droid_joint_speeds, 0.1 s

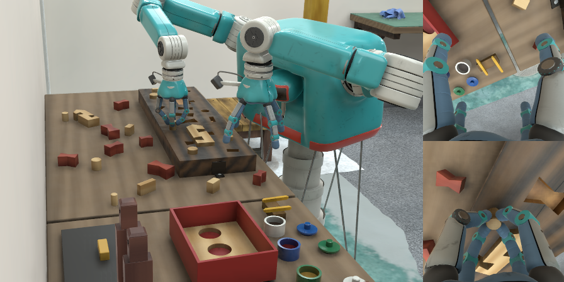R joints 108 54 -96 120 -77 71 115, 385 -151 72, -1 0 -100, -85 52 0, 13, tips 0 -12 122, 13 0 123, 0 14 122, -13 0 123. L joints 84 76 -55 113 -74 101 -31, 418 282 183, 0 0 -100, 0 -100 0, 126, tips 0 73 123, 73 0 123, 0 -73 123, -73 0 123. Torso joints 317. Base. Camera 1116 1192 599, -51 -78 -36, -85 53 3

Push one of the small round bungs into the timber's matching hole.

[-0.07, -0.04, -0.04, 0.00, -0.09, -0.05, 0.03, 1.00, 0.000, 0.000, 0.000, 0.000, 0.000, 0.000, 0.000, 0.000, 0.000, 0.000, 0.000, 0.000, 0.00, 0.00, 0.00, -0.01, 0.00, 0.00, 0.00, 0.00, 0.000, 0.000, 0.000, 0.000, 0.000, 0.000, 0.000, 0.000, 0.000, 0.000, 0.000, 0.000, 0.000, 0.000, 0.000, 0.00]
